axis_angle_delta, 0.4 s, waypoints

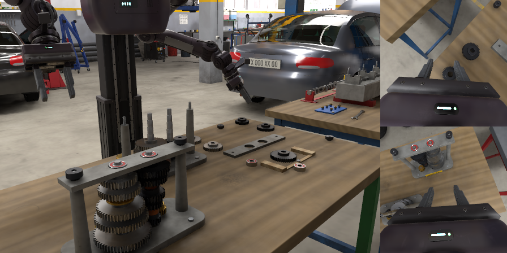R 455 -352 283, 57 0 -82, 0 -100 0, 50. L 127 513 103, 37 43 -82, 76 -65 0, 53. Base. Camera 1292 -513 439, -82 50 -29, 53 85 -1

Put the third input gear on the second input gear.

right position: 0.1 -0.1 0.0; rotation: 0.74 -0.08 -0.67 0.3
left position: 0.1 -4.0 -2.7; rotation: 0.82 0.45 0.35 0.2
base: 0.0 0.0 0.0
